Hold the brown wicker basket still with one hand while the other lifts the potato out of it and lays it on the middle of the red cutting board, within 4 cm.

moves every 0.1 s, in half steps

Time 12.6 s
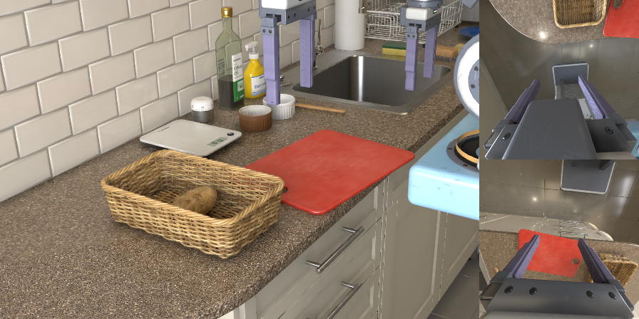C524 R583600556500600500443500418080e611478522 L517577476500600500557500582080e563474435

L500500500500500500464
R488502497499504502500 L493510505
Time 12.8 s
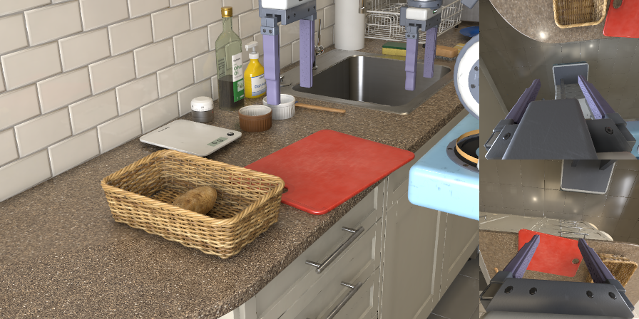C524 R583600556500600500443500418080e611478522 L517577476500600500557500582063e563474435

R471504495497512501500 L479528513503500499500
R443510490495524501500 L459552527504500498500
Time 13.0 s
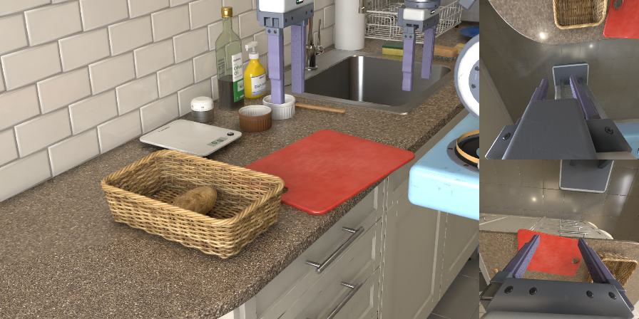C524 R581601555500600499440499420080e610478522 L515579477500600500557500582044e562475436

R418514485492534502500 L441576538505500496500
R398518480488542505500 L428594548507500495500
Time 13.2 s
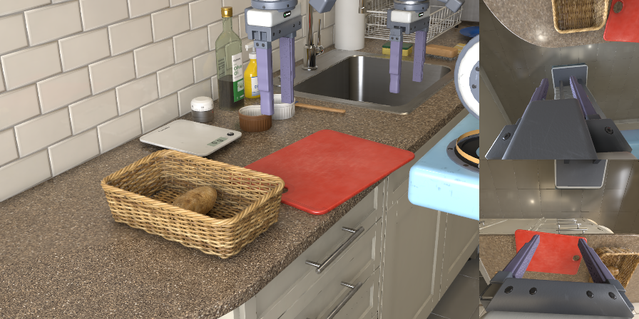C524 R575602554499600497433497426080e607479524 L511585480502600502557498582044e557476440

R388518479487546506500 L422606552507500495500
R381520477487548506500 L418612554509500496500
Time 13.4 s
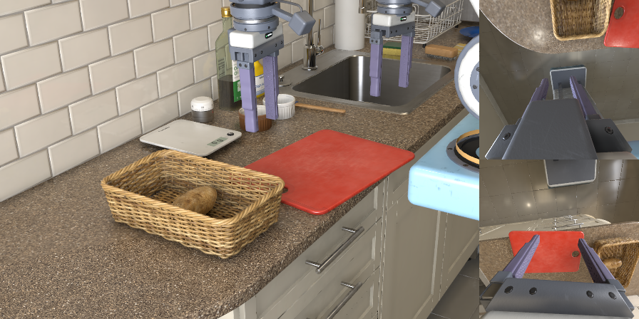C524 R566603553497600494425494434080e602481525 L505593484503600504557495582044e549480445

R379520478487550506500 L416616553509500496500
R379520478485550505500 L418618554509500496500
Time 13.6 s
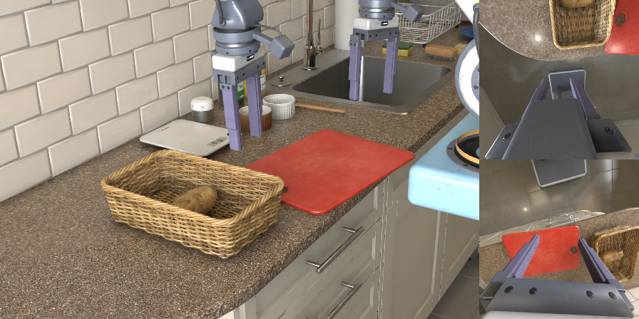C524 R557605551495600492417491445080e597484527 L498601488504600506557493582044e540485451

R379520478485550505500 L419620552507500495500
R379522478485550505500 L423620550507500495500
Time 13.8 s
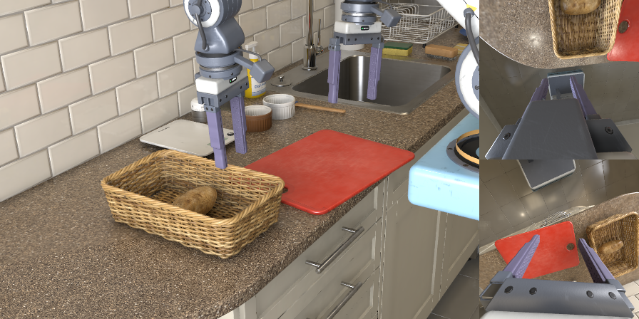C524 R548606550493599489411488457080e592487528 L492610492506600508557490581044e532492456

R379522478487550506500 L425622549509500496500
R379524478487550506500 L433618544509500496500
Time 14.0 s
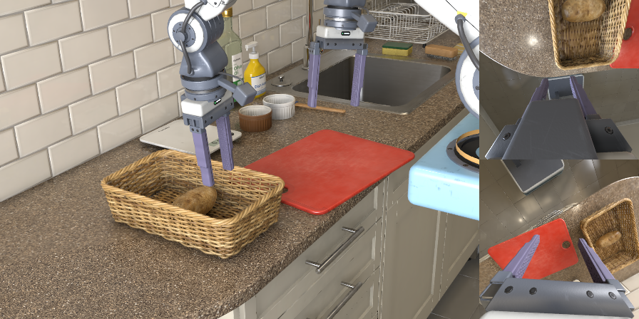C524 R539608548490599486406486469080e587490529 L487620496508599510557488581044e525501460

R379524478487550506500 L443610539509500496500
R379526478487550506500 L455594529
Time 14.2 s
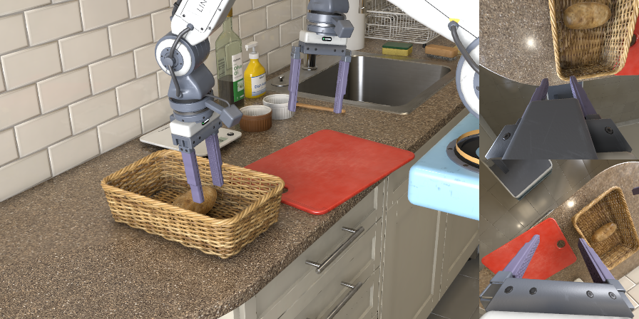C524 R530610546487598485403484482080e582493529 L482628499509599512557485581044e519509463

R378526480487550506500 L469574521
R379528481487550506500 L481550512503500499500
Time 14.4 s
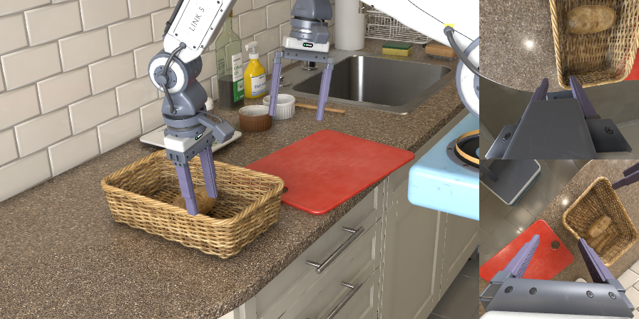C524 R521612545483597483402482496080e578497530 L480634500509599513557484581044e515515464

R379530481487550506500
R382534480487550506500 L496512502
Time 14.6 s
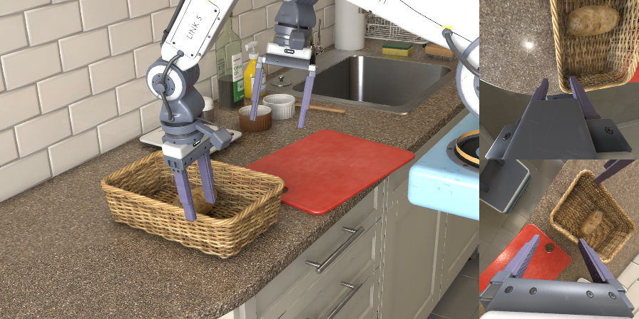C524 R511614544480596483402481509080e573502530 L479636501509599513557484581044e514518465

R382536480487550506500
R382538480487550506500 L500502500
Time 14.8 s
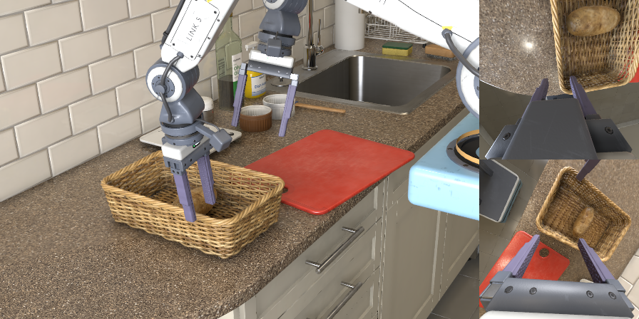C524 R503617542476595482405480523080e568506529 L479636501509599513557484581044e514518465

R383540483487550506500
R386546482487550506500
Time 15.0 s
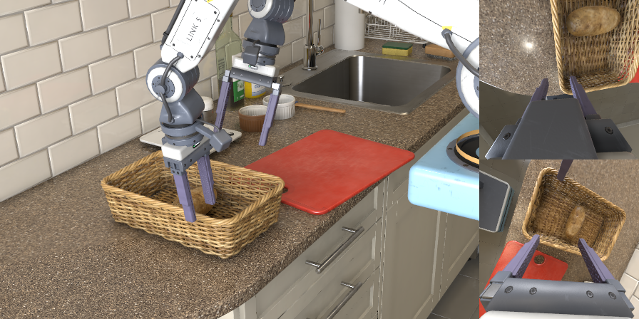C524 R494620541473595482409480536080e564512529 L479636501509599513557484581044e514518465

R389552484487550506500
R400556486487548506500
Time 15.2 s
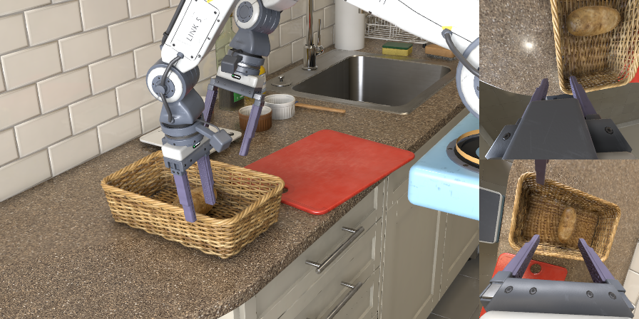C524 R485624539469594483414481548080e560518528 L479636501509599513557484581044e514518465

R413556487490544506500
R432554490493534505500
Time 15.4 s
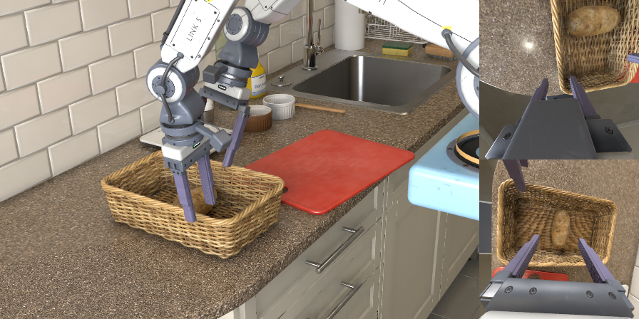C524 R479629538466593484421481558080e557525528 L479636501509599513557484581044e514518465

R448548493495520504500
R466538494
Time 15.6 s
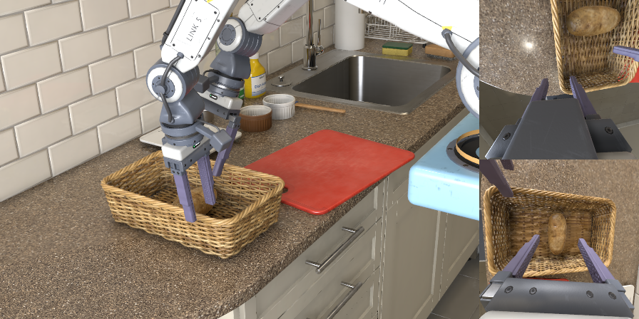C524 R475632538465592485424481562080e554530527 L479636501509599513557484581044e514518465

hold
hold
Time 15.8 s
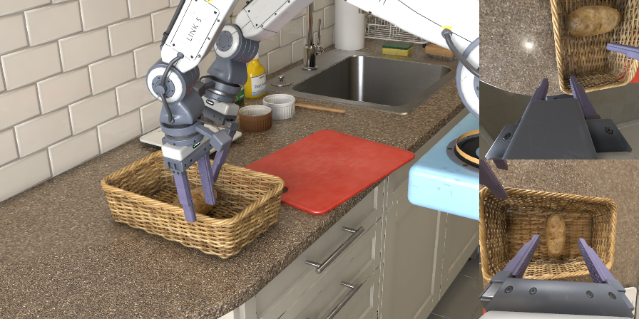C524 R473634538464592485425481563080e553534527 L479636501509599513557484581044e514518465

hold
hold
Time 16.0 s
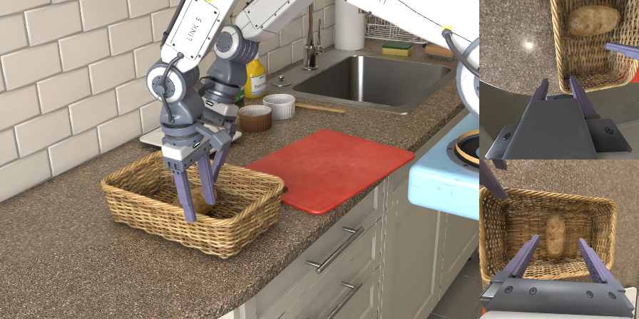C524 R473634538464592485425481563080e553534527 L479636501509599513557484581044e514518465

R500504500 L500504500500500500493
R499522502 L502522504
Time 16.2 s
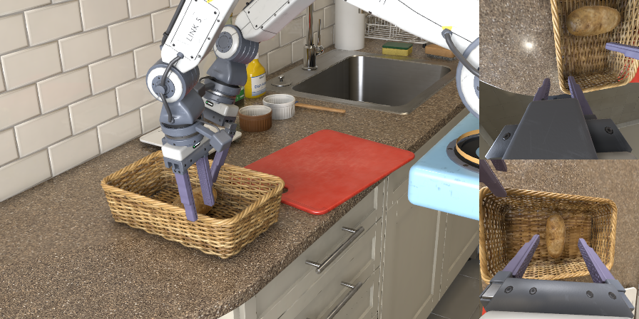C524 R473635537464592485425481563080e553534527 L479637501509599513557484581037e514518465

R499546502 L505544507500500500493
R496572502 L507558511500498500500
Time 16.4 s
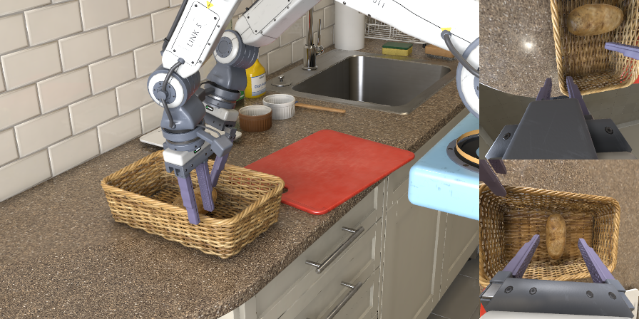C524 R473638538464592485425481563080e553536527 L479640501509599513557484581030e513520466

R495586501500502500500 L505558512500498500493
R491588499 L504540509
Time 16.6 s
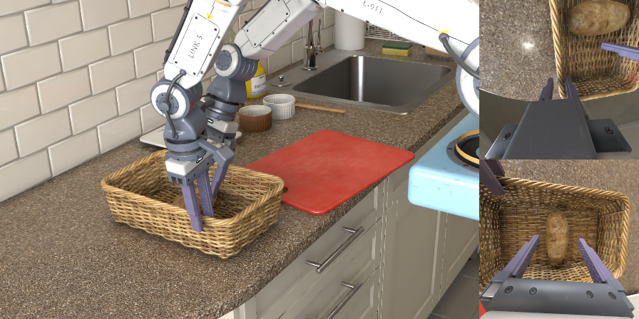C524 R473645538464592485425481563080e552541527 L480644502510599513556484581023e512524467

R486578496 L502524504500500500493
R485564494
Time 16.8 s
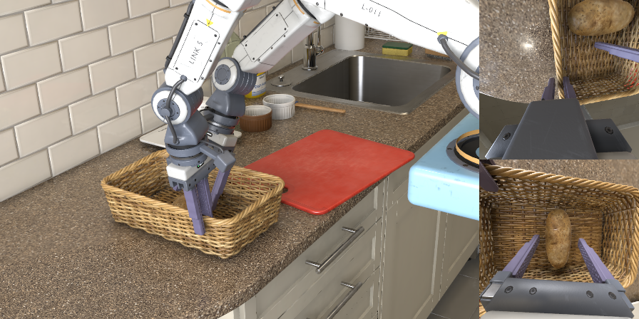C524 R472651538464592485425481564080e551547527 L480646502510599513556484581016e512526468

R485548494 L502504501500500500494
R491530495 L500500500
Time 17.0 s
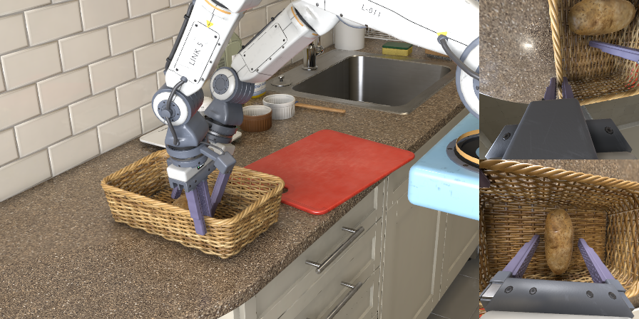C524 R470654537464592485425481564080e550552527 L480646502509599513556484581010e512526468

L500498500500500500497
L500498500
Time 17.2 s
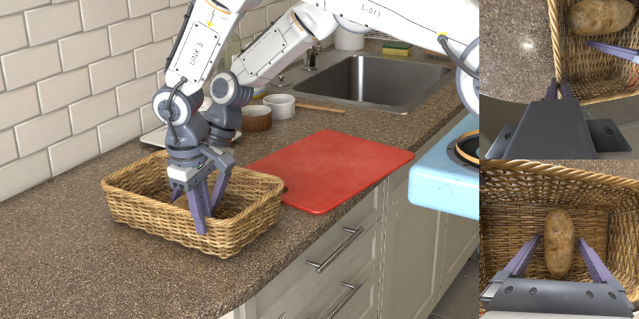C524 R470656537464592485425481564080e550555527 L480646503510599513556484581008e512526468

L500498500500500500497
hold
R500500500
L500498500500500500504
hold
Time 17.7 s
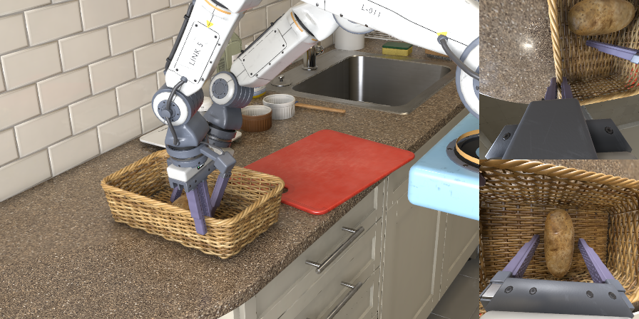C524 R470656537464592485425481564080e550555527 L480646503510599513556484581008e512526468

R500500500500500500460
R500500500500500500460
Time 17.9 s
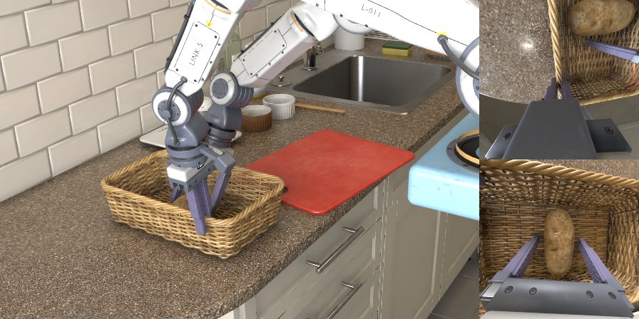C524 R470656537464592485425481564066e550555527 L480646503510599513557484581008e512526468

R500500500500500500460
R500500500500500500460
R500500500500500500490
R500500500500500500490
R500486500500500500490
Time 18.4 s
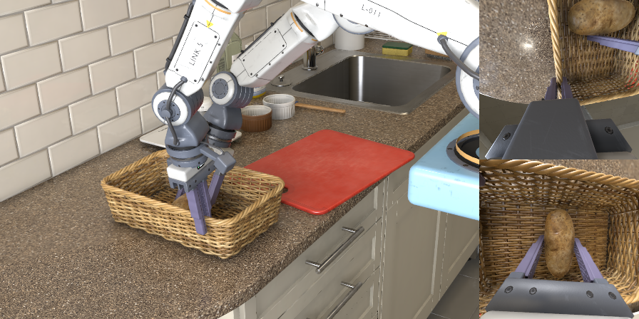C524 R470656537464592485425481564057e550555527 L480646503510599513557484581008e512526468

R500464500
R499428502
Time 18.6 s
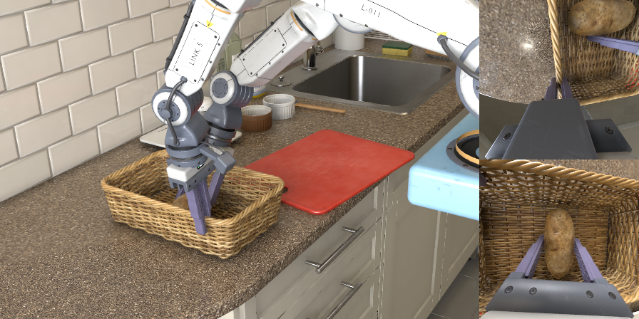C524 R470655537464592485425481564058e550554527 L480646503510599513557484581008e512526468

R501392503
R515370513
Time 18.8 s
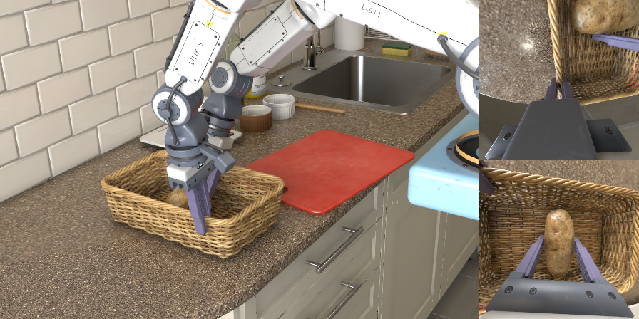C524 R470648537464592485425481564058e550548527 L480646503510599513557484581008e512526468

R539368529
R565386552
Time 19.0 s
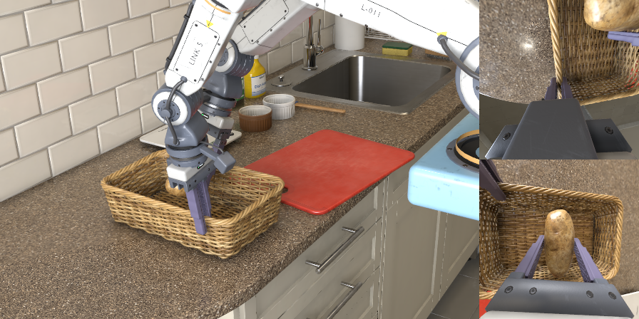C524 R472638538464592485425481564058e552538527 L480646503510599513557484581008e512526468

R591416571
R608446586
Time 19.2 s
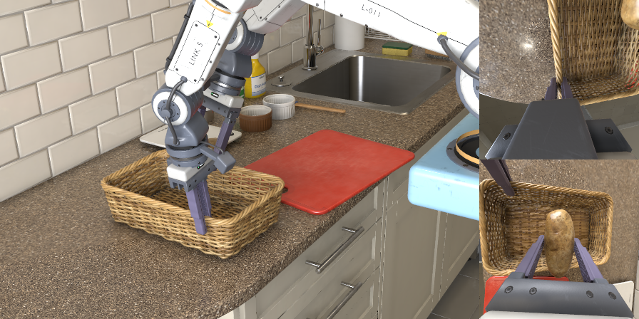C524 R477630543464592485425481564058e556529530 L480646503510599513557484581008e512526468

R617470593
R622486596
